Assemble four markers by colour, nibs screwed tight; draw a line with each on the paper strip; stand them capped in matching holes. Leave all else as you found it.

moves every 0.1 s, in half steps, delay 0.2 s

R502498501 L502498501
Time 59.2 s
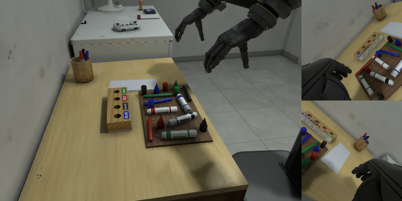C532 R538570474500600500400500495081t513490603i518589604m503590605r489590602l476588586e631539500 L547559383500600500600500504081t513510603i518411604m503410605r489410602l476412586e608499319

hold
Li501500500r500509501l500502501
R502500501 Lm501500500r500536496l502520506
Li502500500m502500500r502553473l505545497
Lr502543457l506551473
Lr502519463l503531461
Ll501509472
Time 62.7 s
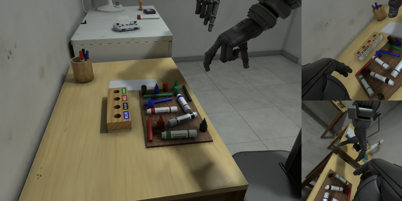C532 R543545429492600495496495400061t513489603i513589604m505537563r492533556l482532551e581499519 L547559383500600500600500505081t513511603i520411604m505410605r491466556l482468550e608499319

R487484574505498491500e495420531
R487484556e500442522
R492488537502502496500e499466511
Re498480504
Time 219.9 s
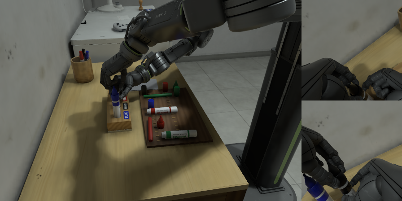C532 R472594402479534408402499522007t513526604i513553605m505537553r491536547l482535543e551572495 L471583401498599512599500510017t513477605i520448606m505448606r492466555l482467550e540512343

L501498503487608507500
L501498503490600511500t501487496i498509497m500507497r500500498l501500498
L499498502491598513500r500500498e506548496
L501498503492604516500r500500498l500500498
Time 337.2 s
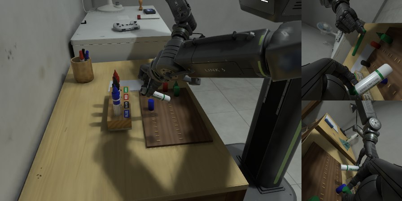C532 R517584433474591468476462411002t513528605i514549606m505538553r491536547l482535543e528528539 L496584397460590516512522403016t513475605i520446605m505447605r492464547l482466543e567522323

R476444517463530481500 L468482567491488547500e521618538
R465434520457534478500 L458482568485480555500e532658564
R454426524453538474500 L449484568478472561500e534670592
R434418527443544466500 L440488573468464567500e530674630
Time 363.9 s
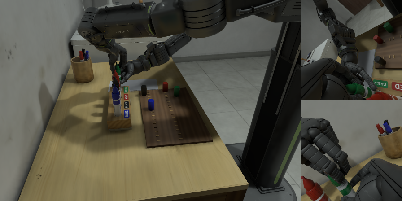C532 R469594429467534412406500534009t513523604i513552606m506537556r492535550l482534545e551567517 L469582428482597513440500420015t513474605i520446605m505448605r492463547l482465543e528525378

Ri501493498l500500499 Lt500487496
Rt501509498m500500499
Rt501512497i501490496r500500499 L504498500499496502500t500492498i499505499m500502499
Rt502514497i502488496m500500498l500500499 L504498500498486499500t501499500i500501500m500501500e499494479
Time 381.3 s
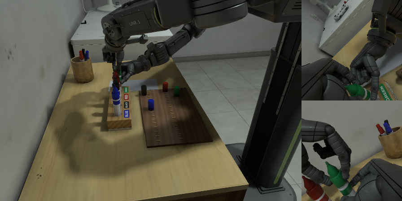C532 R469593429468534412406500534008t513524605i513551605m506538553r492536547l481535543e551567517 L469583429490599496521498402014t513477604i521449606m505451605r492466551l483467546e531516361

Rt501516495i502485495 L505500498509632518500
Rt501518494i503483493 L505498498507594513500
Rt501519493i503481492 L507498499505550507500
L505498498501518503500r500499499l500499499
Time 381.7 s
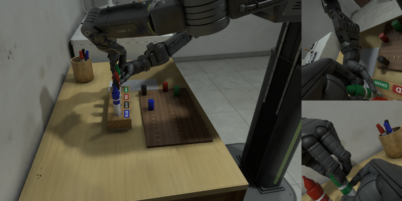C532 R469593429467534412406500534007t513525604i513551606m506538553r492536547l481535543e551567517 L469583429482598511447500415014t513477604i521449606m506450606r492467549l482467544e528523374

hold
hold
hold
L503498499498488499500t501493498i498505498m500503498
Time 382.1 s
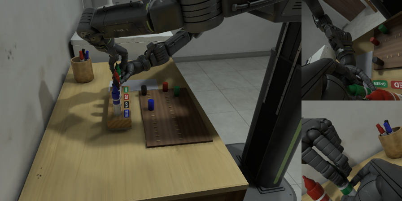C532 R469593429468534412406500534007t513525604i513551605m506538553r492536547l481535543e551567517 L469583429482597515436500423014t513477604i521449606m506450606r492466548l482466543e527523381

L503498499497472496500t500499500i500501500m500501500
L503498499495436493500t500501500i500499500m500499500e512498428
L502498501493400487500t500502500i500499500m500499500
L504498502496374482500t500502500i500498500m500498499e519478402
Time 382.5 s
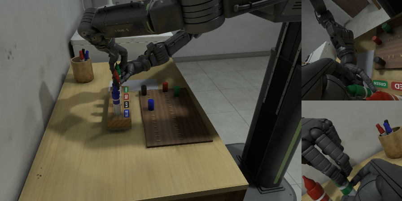C532 R469593429468534412406500534007t513525604i513551605m506538553r492536547l481535543e551567517 L469583429482598512443500418016t512477604i521448606m506449606r492466548l482466543e528523379

L503498504500366482500t500503500i500498500m500499499
L503496504506370483500t500504500i500493499m500493499r500500502l500501503
L503496504510376485500t500502500i499493499m499493499r500501503e499432466
L504496502512382486500t500499500i498496499m499496499l500501505
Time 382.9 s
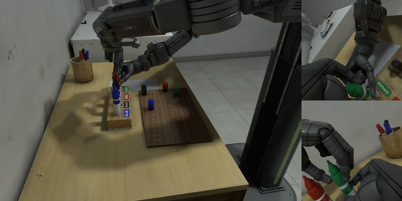C532 R469593429468534412406500534006t513526604i513551605m506538553r492536547l481535543e551567517 L469583429488599497510498400022t512480604i522445606m506445606r492466548l482466543e530520364

L504498500514388487500i499500500r499500505e496462494
L504498500515388488500m500501500l500500503
L501498498518378491500
L497496496519370494500r500500502
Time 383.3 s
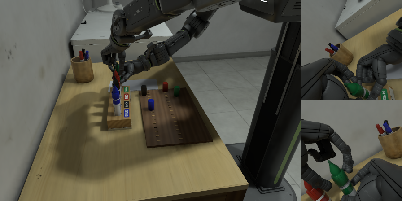C532 R469593429468534412406500534006t513526604i513551605m506538553r492536547l481535543e551567517 L470583429499600498570499429027t512480604i520440605m505440605r492467553l482467548e530509360

L497496496521362499500m500501500
L499496497521370504500
L503496499513410505500e495532531
L503498499507452504500
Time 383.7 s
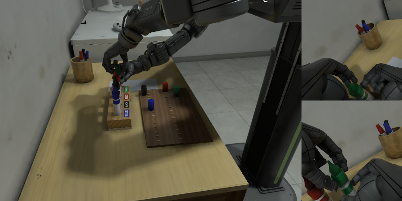C532 R469593429468534412406500534006t513526604i513551605m506538553r492536547l481535543e551567517 L470583429502600508599499486026t512480604i520441605m505441605r491466555l482467549e531515361

hold
hold
hold
Li500501500
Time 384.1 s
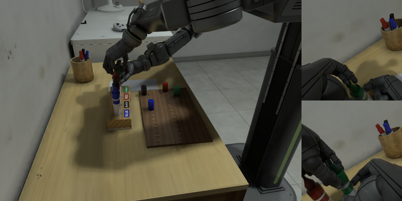C532 R469593429468534412406500534006t513526604i513551605m506538553r492536547l481535543e551567517 L469583429496599514597501526026t512480604i520441605m505442605r492466555l482467549e530519364

L502498501500504500500t500496500i500505500m500505500
L502498501498508499500
L502498501498514499500t500496500i500505500m500505500
Rt502517494 L503498499496526498500t500501500i500505500m500505500
L502498501491560500500i500506500m500505500e505482478
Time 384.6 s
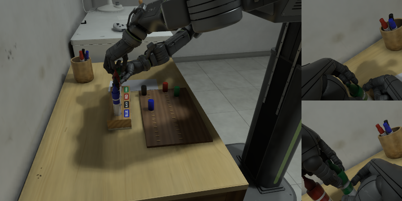C532 R469593429468534412406500534006t513526604i513551605m506538553r492536547l481535543e551567517 L469583429496599513597501524020t512478604i520445605m505445605r492466555l482467549e530519364

L502500501485596499500t500497499i499501499m500500499
L502500501480624503500t501490498i499502499m500501499r500500499e501454476
L504500502481632506500t501485496i499504498m500502498r500500497l501500498
L502498501486628511500t501486496i499507498m500505498
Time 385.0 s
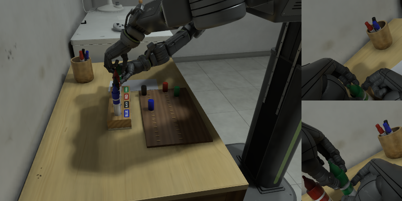C532 R469593429468534412406500534006t513525604i513551605m506538553r492536547l481535543e551567517 L469583429500600509600500494017t512479604i521448606m505449605r492466555l482467549e531517361

L500496500489620512500t501488497i499508498
Rt503519494 L500496500493616514500m500506498r500500498l501500498
L502496501494618517500i498509497r500500498
L506498501495624518500r500500498l500500498
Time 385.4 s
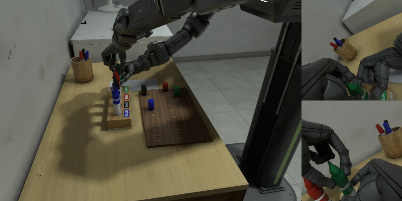C532 R469593429468534412406500534007t513525604i513551605m506538553r492536547l481535543e551567517 L470583429499600498569499428015t513475604i521446606m505448605r492467553l482467548e530510360

L507498499499632520500
L507500499502636521500m500504498r500500498l500500498
L505500498507638522500
L504500497509622518500
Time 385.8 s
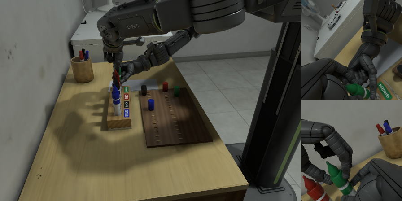C532 R469593429467534412406500534007t514525604i513551605m506538553r492536547l481535543e551567517 L469583429489599497516499401015t513475604i520447605m505449605r492467551l482467546e531520363

L505498498506582510500i499508498r500499498l500499499
hold
hold
hold
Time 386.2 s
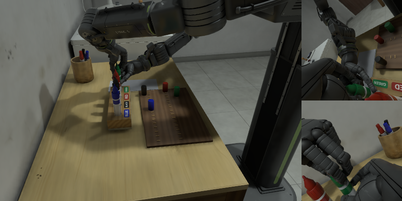C532 R469594429467534412406500534007t514525604i513551605m506538553r492536547l481535543e551567517 L469583429482597514440501420015t513475604i520447605m505448605r492466549l482467544e528524379

hold
L503498499499500502500
hold
L503498499500496500500t500493498i499505499m500503499r500499500l500499500
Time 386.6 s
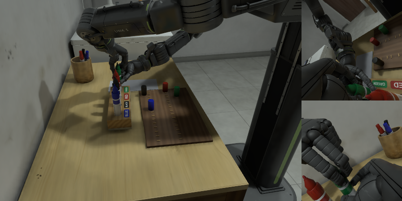C532 R469593429467534412406500534007t514525604i513551605m506538553r492536547l481535543e551567517 L469583429482597515436500423015t513475604i521447605m505448605r492466548l482466543e527523382

L503498499498486499500t500499500i500501500m500501500r500499500l500499500e501496485
L502498501497462496500t500501500i500499500m500499500r500501500l500501500
L504498502496424491500t500501500i500499500m500499500r500501500l500501500
L504498502496392487500t500502500i500498500m500498500e519492402
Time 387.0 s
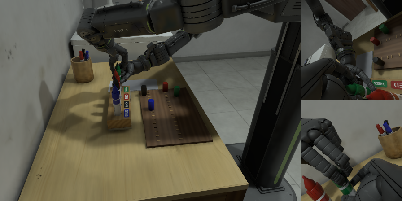C532 R469593429467534412406500534007t514525604i513551605m506538553r492536547l481535543e551567517 L469583429482597514438500422016t512476604i521446606m506448605r492465548l482465543e527523381

L504498502497372483500t500503500i500497500m500497500
L503496504503366481500i500496500m500497500e513458426
L503496504506372483500
L501496503510378485500m500498500r500500502l501501502
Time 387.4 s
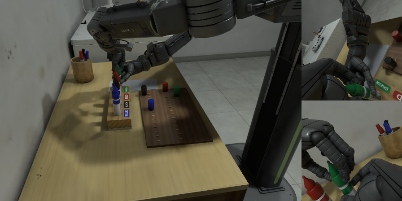C532 R469593429468534412406500534006t514525604i513551605m506538553r492536547l481535543e551567517 L469583429485599500486498401021t512478604i521444606m506445605r492466548l482466543e530522367

L502498501512386486500i499500500r500499504l501501504
L502498501514388487500r500500504e497474496
L504498500515386488500m500499500
L501498498518376491500r500500502l500500501
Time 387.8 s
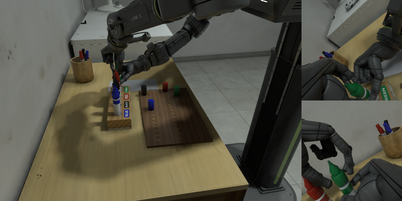C532 R469593429468534412406500534006t514525604i513551605m506538553r492536547l481535543e551567517 L469583429496600496556499417025t512480604i521441606m506442605r492466550l482467545e530511360

L499496497520366497500l500500501
L499496497522362500500r500500502l500500502
L499496497519380503500e494540538
L501496498512422504500r500500502
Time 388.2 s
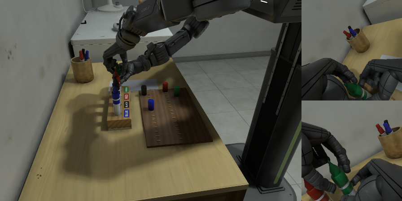C532 R469593429468534412406500534006t514525604i513551605m506538553r492536547l481535543e551567517 L470583429503600505596499472026t512480604i520441606m506442606r492466553l482468548e531514360

Ll500500501
hold
hold
hold
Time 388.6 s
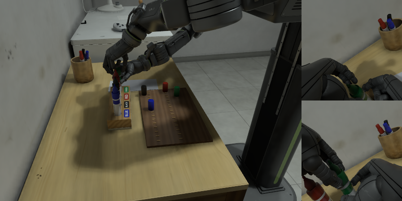C532 R469593429468534412406500534006t514525604i513551605m506538553r492536547l481535543e551567517 L469583429496599514597500524026t512480604i520441606m506441606r492466555l482468549e530519364

L503500499500502500500t501498500i500504500m500503500
L503500499500506500500t501495500i500507500m500506500
L503500499498514499500i500507499
L501498498496526500500t500496500i500507499m500506499
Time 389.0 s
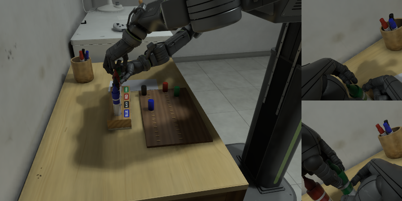C532 R469593429468534412406500534006t514525604i513551605m506538553r492536547l481535543e551567517 L469583429496599514597500526026t512480604i520442606m506442606r492466555l482468550e530519365

L500498500491560500500t500501500i500502500m500506500
L501500503485598499500t500496499i499502499m500502499e505468473
L502500501481624502500t500490497i499504498m499502498r500500498l500499499
L504498502481632506500t500484496i499506498m499504498l501500498
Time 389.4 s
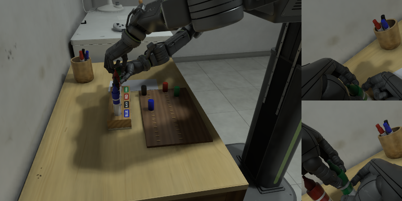C532 R469593429468534412406500534006t514525604i513551605m506538553r492536547l481535543e551567517 L469583429498599512599500515017t513477605i520448606m506448605r492466555l482468550e530518363

L502498501486626511500i499507498m500505498r500500497l501500498e493456501
L500496500489616512500t500487497m500506498l501500498
L500496500493612514500t500489496m500507497r499500498l500500498
L503496499494616517500r499500498l500500498
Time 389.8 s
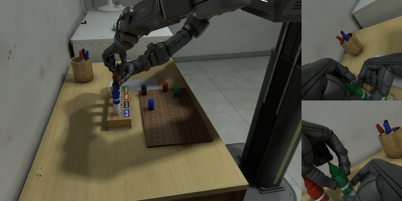C532 R469594429468534412406500534007t513525604i513551605m506538553r492536547l481535543e551567517 L470583429502600501586499449015t513475604i520448605m505448605r492466554l482467548e530511360

L505498498495622518500t500488496r500500498l500500498
L505500498499630520500
L505500498502636519500r500500498l500499498e489546575
L506500496507638517500
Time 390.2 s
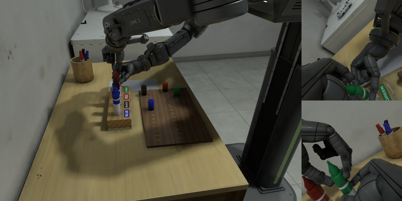C532 R469593429467534412406500534007t514525604i513551605m506538553r492536547l481535543e551567517 L469583429491599496527499404015t513475604i520448605m505448605r492466551l482467546e531517361

L506500496508626515500
L507498499509586509500r500499499l500499499
hold
hold
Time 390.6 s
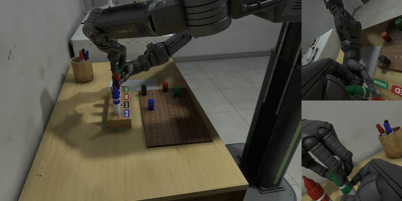C532 R469594429467534412406500535006t514526604i513551605m506538553r492536547l481535543e551567517 L469583428481598509451499413015t513475604i520448605m505448605r492466549l482466544e528523375

Rt500518494
Lr500499499l500499499
hold
hold
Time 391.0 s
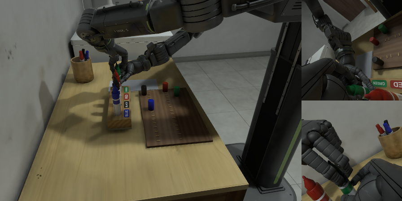C532 R469593429467534412406500534006t514526604i513551605m506538553r492536547l481535543e551567517 L469583429482597515436500423015t513475604i520448605m505448605r492465548l482465543e527523382

hold
L505496498
hold
hold
hold
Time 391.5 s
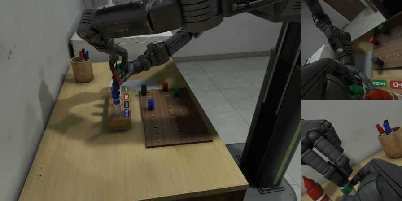C532 R469593429468534412406500534006t513526604i513551605m506538553r492536547l481535543e551567517 L469583429482597515436500423015t513475604i520448605m505448605r492464547l482465542e527523382

L504498502500490500500t500489497m500506497e500492487
Rt502527488i505473487 L504498502496472498500t500495499i499503499m500503499e502494465
Rt504534482i507467481 L504498502495436493500t500501500i500499500m500499500
Ri507467480 L502496501493400487500e517490410
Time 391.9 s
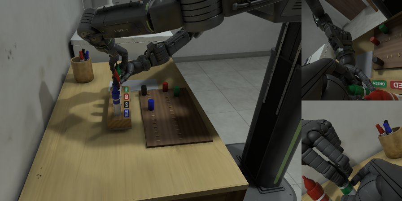C532 R469593429468534412406500534006t513526604i513551605m506538553r492536547l481535543e551567517 L469583429482597514438500421015t513475604i520448605m505448605r492464547l482465542e527523381

Rt504534481i507465479 L502496501497374483500t501502500i500498500m500499500
Rt504534482 L502496501500366482500t501502500i500498500m500499499e512456423
L503496504506370483500t500504500i500496500m500498499
L501496503508380484500t500501500
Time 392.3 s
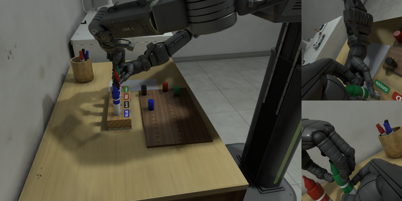C532 R469593429468534412406500534004t514528604i513552605m506538553r492536547l481535543e551567517 L469583429485599500490498400020t513477604i520446605m505444606r492464547l482465542e529521367

L502498501512388486500
L503498499514394487500e496456498
L503498499513396488500e503492495
L503498499516388490500i499502500
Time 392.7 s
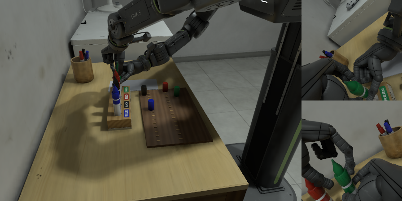C532 R469593429468534412406500534002t513529604i514548605m506538553r492536547l481535543e551567517 L469583429496600496557499418024t513479604i521441606m505442605r492464547l482465542e529509361

L500496500517374493500
Ri506469480 L498496499519366498500i499503499e501548516
L498494499521364502500
L500496500515396506500i500502499
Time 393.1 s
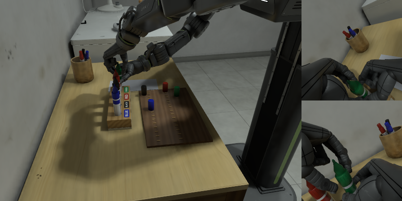C532 R469593428468534411406500534001t513529603i514547605m506538553r492536547l481535543e551567517 L470583429503600504592499461024t513479604i520441606m505442605r492464547l482465542e530510360

L502496501509440505500t500501500i500498500m500499500r500501502l500501501
Lr500502502
hold
Lr500500502l500500501
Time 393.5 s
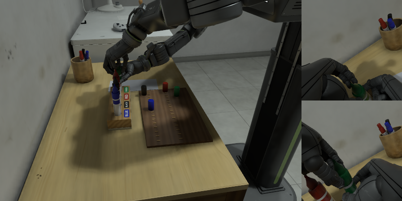C532 R469593428468534411406500534001t513529603i514547605m506538553r492536547l481535543e551567517 L469583429496599514597501525024t512480604i520443605m505442605r492465548l481465543e530517364

Lr500500501
Lr500500501l500500501
Lr500500501l500500501
L501500503
hold
Ll501500501
hold
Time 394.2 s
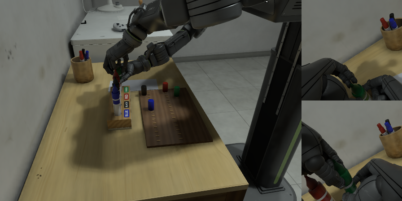C532 R469593428468534412406500534001t513529603i514547605m506538553r492536547l481535543e551567517 L469583429496599514597501526025t512480604i520442605m505441605r492466551l481465545e530517365

hold
R502498501 Ll500501500
Lt500499500
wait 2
Rt505530483i506471481
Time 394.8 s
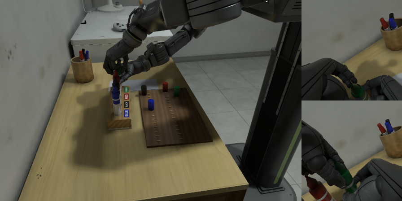C532 R469593428468534412406500534000t513530603i514547604m506538553r492536547l481535543e551567516 L469583429496599514597501526026t512480604i520442605m505441605r492466551l482466546e530518365

Rt503516494i503484493
Rt500499500i500500501
Rt500499500i501501500
Rt500499500i501501500
Rt500500499i500500499
